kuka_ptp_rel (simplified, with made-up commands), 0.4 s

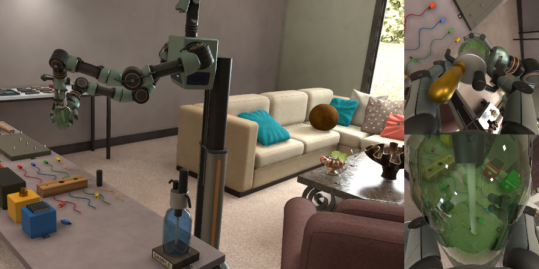R joints 32 -5 71 33 -74 18, 685 -60 235, 42 60 -68, 90 -38 22, 62, tips 0 -42 145, 12 36 145, -12 38 145. L joints 64 -10 43 31 -100 93, 678 6 364, -1 -58 -82, -22 -80 56, 54, tips 0 36 144, 12 -37 147, -12 -34 147. Torso joints 917. Base. Camera 637 1938 720, -32 -91 -26, -95 31 7

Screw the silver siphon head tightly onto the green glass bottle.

R: GRIP(47.6)
L: PTP_REL {A1 0.03, A2 0.00, A3 -0.07, A4 0.00, A5 0.03, A6 -0.02}
L: GRIP(80.1)
L: SET_thumb({thumb_x 0.0, thumb_y 5.0, thumb_z 0.5})
L: SET_index({index_x 0.0, index_y -10.8, index_z -1.3})
L: SET_middle({middle_x 0.0, middle_y -6.4, middle_z 0.2})
